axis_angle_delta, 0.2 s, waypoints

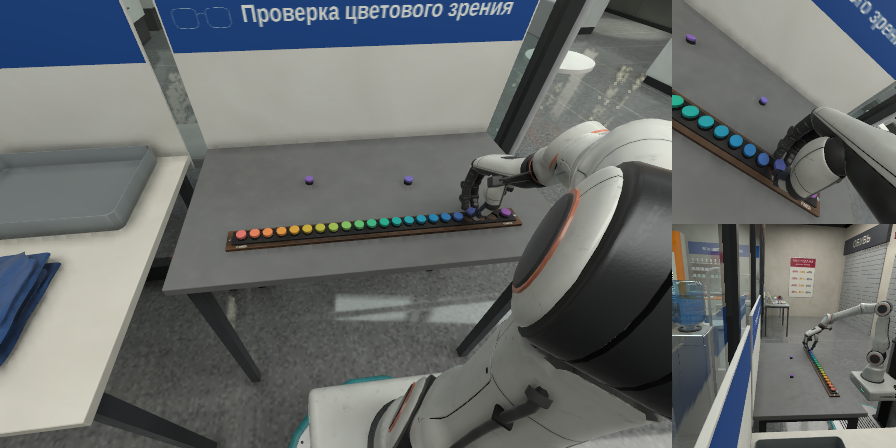R 504 -255 50, 4 0 -100, 100 0 4, 15, tips 22 47 176, 33 84 178, 8 83 178, -14 61 79, -31 59 72. Base. Camera 20 147 564, 67 -8 -73, -11 -99 0

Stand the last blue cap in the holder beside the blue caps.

position: -0.1 0.0 -1.1; rotation: -0.32 0.44 -0.84 0.6; gripper: 0.0; thumb: 0.0 0.8 -0.2; index: -0.1 -0.4 -0.1; middle: 0.0 -0.4 -0.2; ring: -0.1 0.0 0.0; little: 0.1 -0.1 0.1
base: 0.0 0.0 0.0
